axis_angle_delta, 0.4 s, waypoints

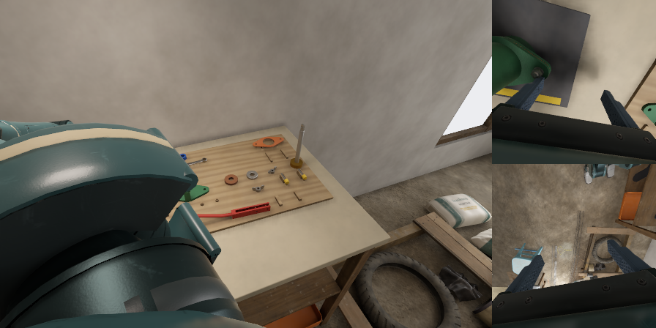R 357 -383 428, 0 0 -100, 0 100 0, 110. L 0 756 76, 0 -1 -100, 97 -25 1, 99. Base. Head 54 40. Camera 80 68 615, 45 62 -64, 81 -58 0

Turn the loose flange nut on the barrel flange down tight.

right position: -0.1 0.0 0.0
left position: -0.9 2.2 0.0; rotation: 0.44 0.88 0.20 0.5; gripper: 10.0
base: 0.0 0.0 0.0
head: -0.1 0.0
